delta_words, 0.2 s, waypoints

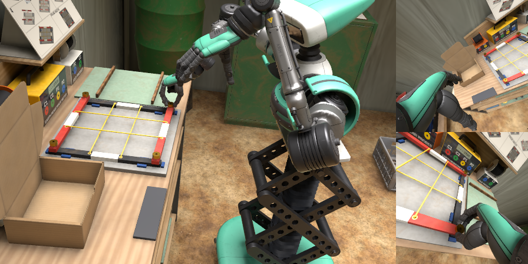R -31 781 1368, 0 100 0, -94 0 33, 15, tips 15 31 124, 24 61 125, 6 62 125, -10 40 60, -21 39 54. L 57 433 885, 0 100 0, 100 0 6, 96, tips 15 12 123, 21 -106 124, 4 -106 125, -13 -107 122, -28 -104 102. Base. Camera 1701, 5 55 83, 100 -9 0

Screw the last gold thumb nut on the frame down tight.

R up 1 near 1 cw 25 tipright 1 close 14t501510497i498495498m500493497r500501498l500500499 L right 0 tipaway 0 B500500500
